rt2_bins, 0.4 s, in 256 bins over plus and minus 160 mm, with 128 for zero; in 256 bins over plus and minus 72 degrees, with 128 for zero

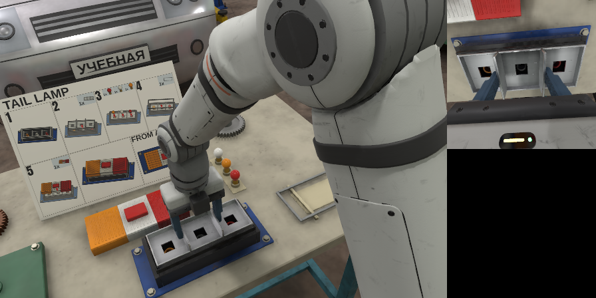R 438 242 81, -1 0 -100, 37 -93 0, 75. Camera -4 190 639, 77 -2 -64, -8 -100 -6

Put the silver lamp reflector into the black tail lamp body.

0 128 128 121 128 128 128 94
